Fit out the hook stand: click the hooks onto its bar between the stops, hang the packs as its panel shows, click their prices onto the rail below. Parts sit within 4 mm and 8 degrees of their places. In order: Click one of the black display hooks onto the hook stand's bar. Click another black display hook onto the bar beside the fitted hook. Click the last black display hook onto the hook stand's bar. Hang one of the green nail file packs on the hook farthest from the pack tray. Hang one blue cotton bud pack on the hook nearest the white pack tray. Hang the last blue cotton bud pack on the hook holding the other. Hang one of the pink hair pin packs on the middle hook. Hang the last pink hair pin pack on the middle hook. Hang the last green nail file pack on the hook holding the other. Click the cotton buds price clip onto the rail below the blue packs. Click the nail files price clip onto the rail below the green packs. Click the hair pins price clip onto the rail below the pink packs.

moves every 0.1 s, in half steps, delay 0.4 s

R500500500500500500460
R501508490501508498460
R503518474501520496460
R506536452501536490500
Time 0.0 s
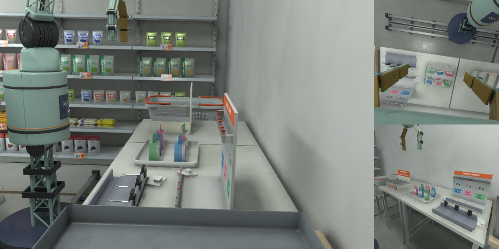C513 R436501589500600500502500600176e366341648

R509548434502550486460
R511558420503562484460
R513562412505566483460
R513566410506568481460
R510564409506570481460
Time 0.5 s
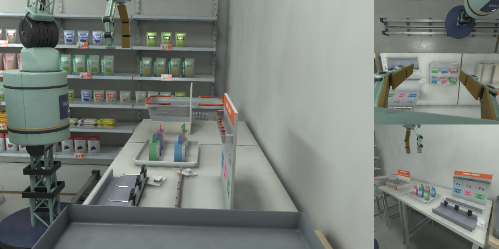C513 R437506583504600501521498598145e368342644

R510566409507570481460
R512566408509568482470
R512566408512568481500
R512564408514568479500
R510564409516568480500
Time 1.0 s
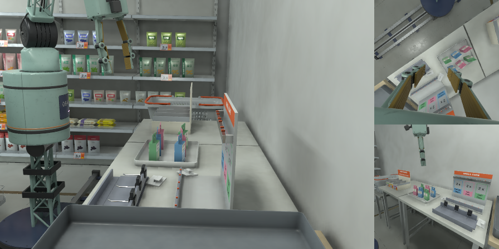C513 R440522560519598501572485568073e373351624

R512564408518568480500
R514566408522566481500
R512566408523566479500
R512564408525564478500
R513564410527564479500
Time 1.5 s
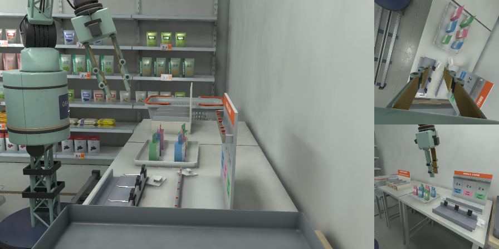C513 R443539537534594501593467512050e376365601

R514564408529562479500
R514566408531562480500
R512562408531562478500
R512564408533560478500
R514564408536558477500
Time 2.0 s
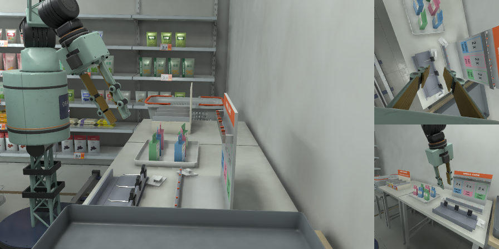C513 R446556514548588501577459451050e376384577

R514564408538558478500
R513562412537554479500
R511556420535550481500
R511544434528540483500
R508532452520530487500
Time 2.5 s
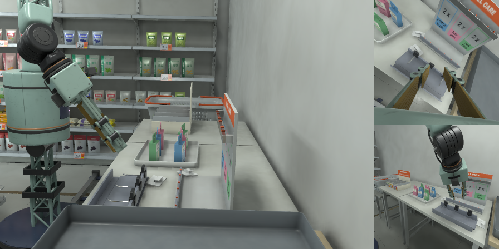C513 R450573490561579500534475409050e374407557

R506518473509518490500
R503506488502508494500
hold
hold
hold
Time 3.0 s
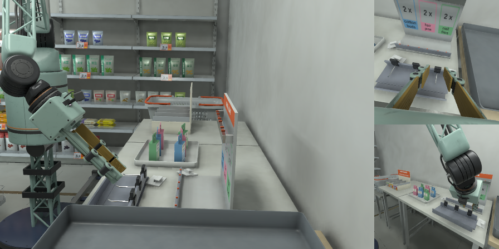C513 R452585474569572500499500400050e370430543

hold
hold
R513514499
R525528499
R534540499
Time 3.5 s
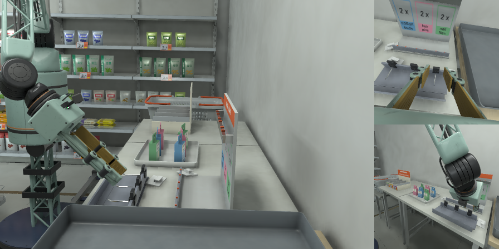C513 R452585473571571498497500400050e370431542

R530538498
R523534498
R521530498499502498500
R513516499
hold
hold
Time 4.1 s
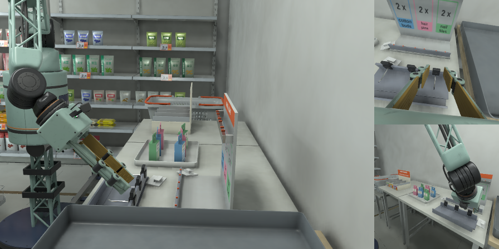C513 R458592473571571499498500400050e374438541

R500500500500500500469
hold
R500500500
hold
hold
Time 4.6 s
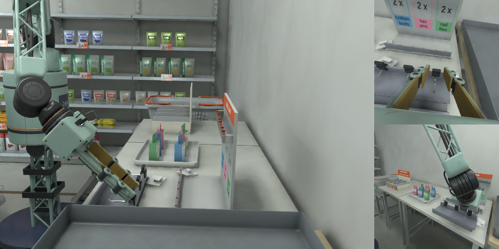C513 R461596473571570498497500400050e376442540

hold
hold
hold
R500480500
R502460499
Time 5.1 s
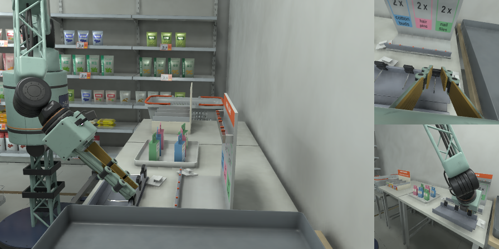C513 R461596473571570498497500400029e376442540

R517444499499500502500
R538440496
R562432495
R575422492
R581418492
R582420490
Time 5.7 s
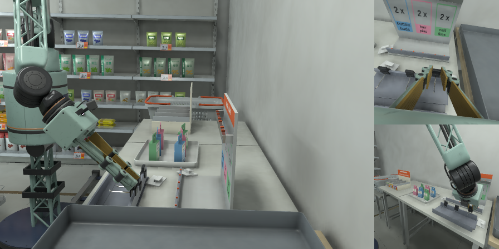C513 R463588472571570497497500400029e376437542

R582420490
R581420492
R581418492
R581418492
R581418492
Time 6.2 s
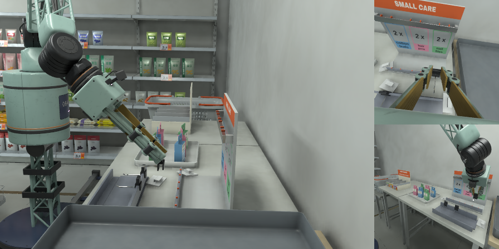C513 R482568471570571498497500400029e385428550

R581422492
R575436492
R569456493499502498500
R557482496
R544498498
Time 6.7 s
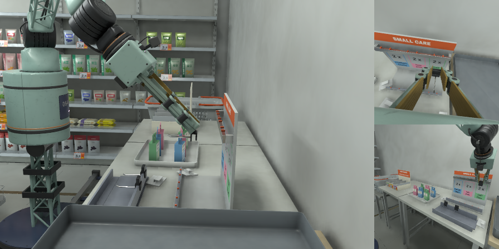C513 R503547469570571498497500400029e394423557

R524506496
R508504500
hold
hold
hold
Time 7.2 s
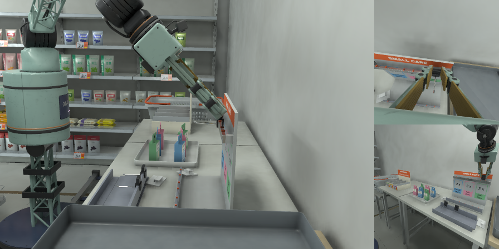C513 R518540468570571498497500400029e402427560

hold
R501506502
R503512503
R506512502
R506508500
R502508501
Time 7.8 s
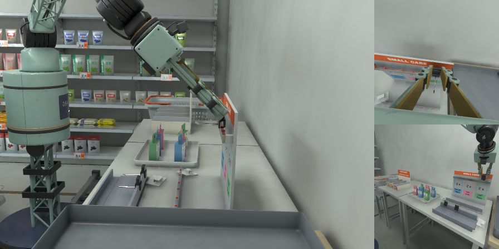C513 R519540468571571497496500400029e402427560

R500514500
R498520499
R498520499
R500514500
hold
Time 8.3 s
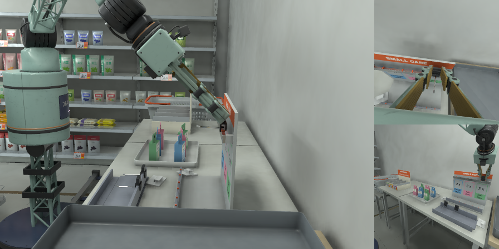C513 R520542468570571497497500400029e403429559

hold
R502510501
R502518501
R504526501
R504532501
hold
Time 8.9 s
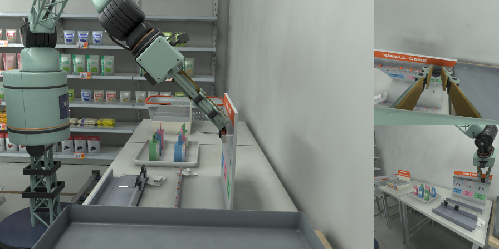C513 R520546468571571497496500400029e404431559

R504532501
hold
hold
R503518503
R501504502
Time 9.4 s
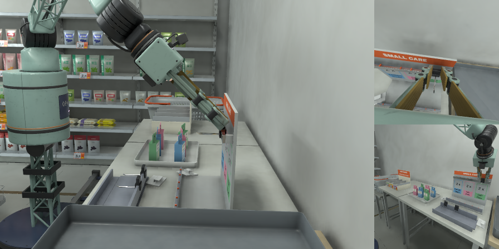C513 R519546468572569497496500400029e403432558

R501500502
R501496502
hold
hold
R499496502501500502521
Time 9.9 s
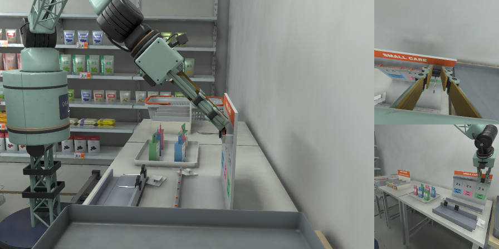C513 R519546468572570497496500400029e403431558

hold
hold
hold
R500500500500500500500
hold
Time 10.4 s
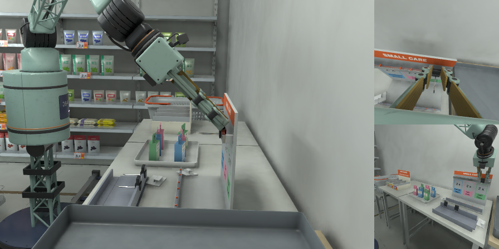C513 R519546468571570497496500400029e403431558

hold
hold
R481494501
R457490504
R428494511
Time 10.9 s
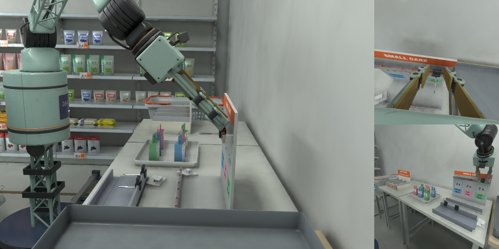C513 R519546469571571498496500400050e404430559

R413512519
R413536529
R418550539
R423560544
R423562544
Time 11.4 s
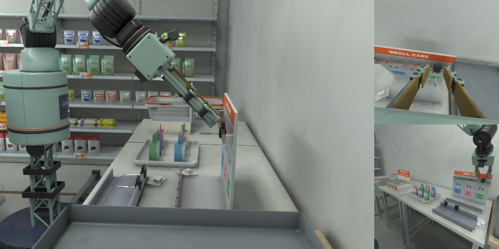C513 R511545469571570497496500400050e399424559

R423562544
R423564544
R423560544
R423562544
R423560542
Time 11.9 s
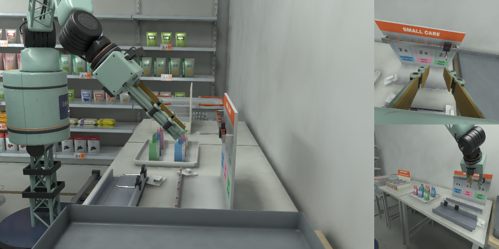C513 R490557479572570496495499400050e390417558

R425560543
R428558542
R433554539
R447544531
R463530521
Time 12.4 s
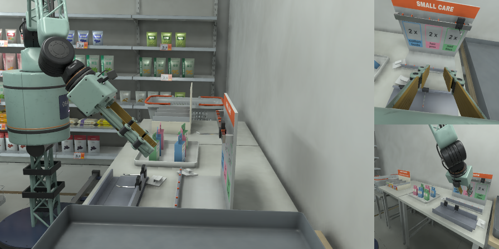C513 R470572489572570496495499400050e382416554

R482516512
hold
hold
hold
hold
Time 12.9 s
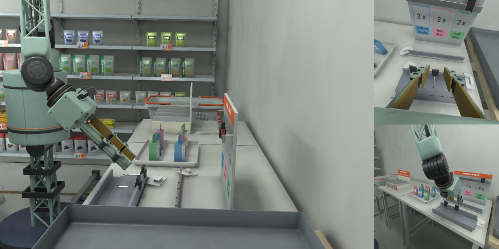C513 R455584498571570497496499400050e375419550

R511516497
R520532495500498500500
R526542497
R526540497
R523534498
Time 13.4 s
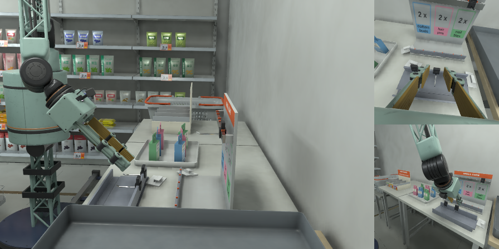C513 R454585498571571497496500400050e375420550

R519530499
R511516499
hold
hold
R500500500500500500469
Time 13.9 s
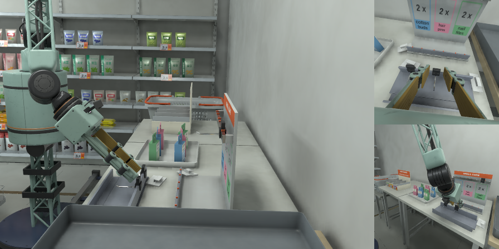C513 R460594498571571499498501400050e380429547

R500500500
hold
hold
hold
hold
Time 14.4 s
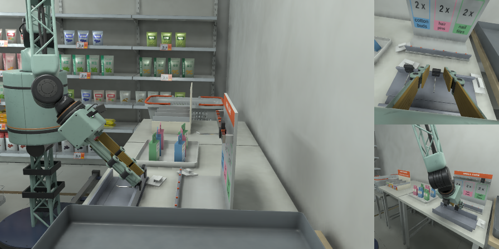C513 R461596497571570498497500400050e381430547

hold
hold
R500480500
R504460501
R518444501
R538440498
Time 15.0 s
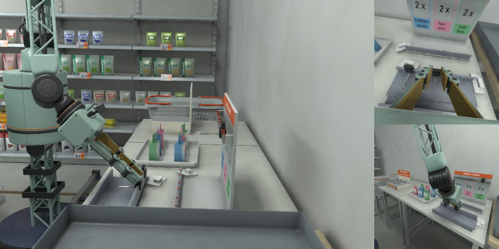C513 R461596497571571498498500400029e381430547

R561434497
R576422497
R582420497
R582418497
R580420496
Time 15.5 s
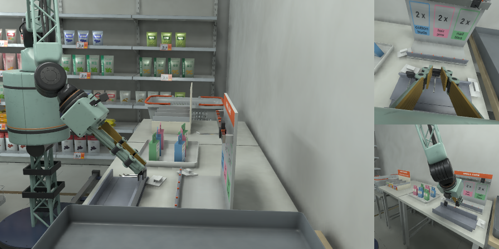C513 R465586497571571498497500400029e382423551

R582420497499502498500
R582420498
R582418497
R582418497
R580422496
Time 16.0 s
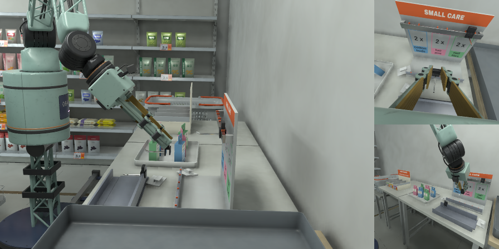C513 R485566497570571499498501400029e391412561

R576436497
R568454497
R557482498
R544500498
R523504498
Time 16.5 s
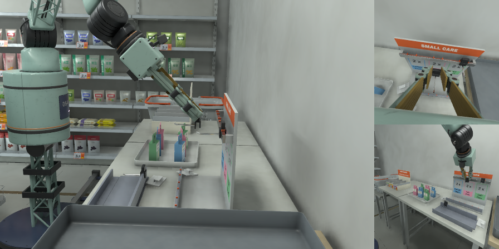C513 R506545496570572498497501400029e399406571

R509502498
hold
hold
hold
hold
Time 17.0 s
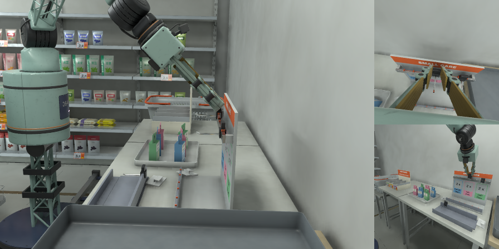C513 R520540496570571498497500400029e405408573

R500508500
R502516501
R504514499
R506508500
R502508499499500502500
